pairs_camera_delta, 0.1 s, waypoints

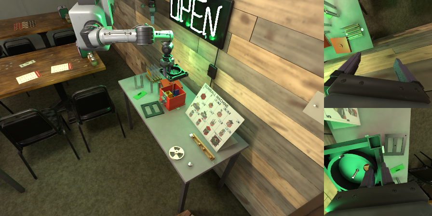R 37 -259 1423, -1 72 69, -87 34 -36, 22. L -89 -822 1767, 0 72 70, -5 -70 72, 94. Base. Camera 1854, 0 -72 -70

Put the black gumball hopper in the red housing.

R: position x=+0 y=+7 z=+6 rotation rx=+0.6 ry=+0.0 rz=-0.1 grip=-22 | L: position x=+0 y=+0 z=+0 | base forward=+0 left=+0 turn_left=+0.0
